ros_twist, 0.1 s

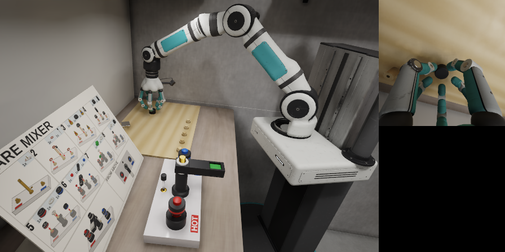R 573 -367 46, 0 0 -100, 74 67 0, 44, tips 0 -30 147, 28 -9 147, 17 24 146, -18 24 146, -28 -9 147. Base. Camera 577 654 501, -17 -86 -48, -99 15 7

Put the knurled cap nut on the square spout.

twist: {linear: {x: -0.002, y: -0.001, z: -0.055}, angular: {x: 0.00, y: 0.00, z: 0.00}}
gripper: {position: 0.032}
thumb: {thumb_x: 0.000, thumb_y: 0.000, thumb_z: 0.000}
index: {index_x: 0.000, index_y: 0.000, index_z: 0.000}
middle: {middle_x: 0.000, middle_y: 0.000, middle_z: 0.000}
ring: {ring_x: 0.000, ring_y: 0.000, ring_z: 0.000}
little: {little_x: 0.000, little_y: 0.000, little_z: 0.000}
cmd_vel: {linear: {x: 0.000, y: 0.000}, angular: {z: 0.00}}
